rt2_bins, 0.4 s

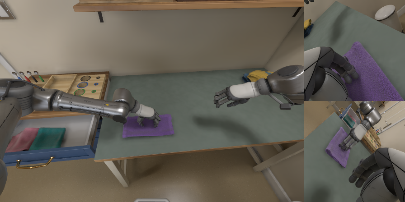R 539 -342 955, 30 10 -95, 4 99 12, 39, tips 14 23 134, 25 79 135, 7 79 135, -11 79 131. L 528 19 803, 5 -1 -100, -5 100 -1, 52, tips 13 -18 134, 25 -86 135, 6 -86 135, -12 -85 132. Base. Head 0 46. Camera 136 -2 1401, 69 0 -72, 0 -100 0

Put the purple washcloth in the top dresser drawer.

0 128 128 128 128 128 128 159 128 128 128 128 128 128 128 128 128 128 128 128 128 128 126 128 128 128 171 128 125 128 128 132 128 128 132 128 128 134 128 128 128 128 128 128
